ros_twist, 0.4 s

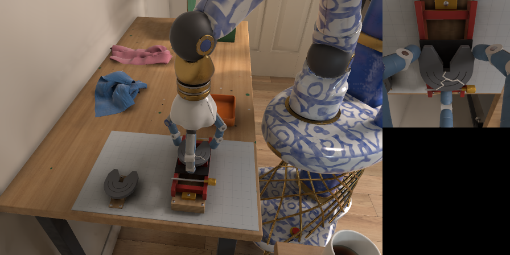R 498 49 76, -1 -1 -100, -41 91 0, 76, tips 0 -44 147, 39 23 147, -42 24 146. Base. Camera 703 414 504, -36 -66 -66, -88 48 0

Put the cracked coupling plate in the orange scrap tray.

twist: {linear: {x: 0.000, y: 0.000, z: 0.012}, angular: {x: 0.00, y: 0.00, z: 0.00}}
gripper: {position: 0.058}
thumb: {thumb_x: 0.000, thumb_y: 0.046, thumb_z: -0.011}
index: {index_x: -0.047, index_y: -0.025, index_z: -0.016}
middle: {middle_x: 0.055, middle_y: -0.034, middle_z: -0.012}
cmd_vel: {linear: {x: 0.000, y: 0.000}, angular: {z: 0.000}}
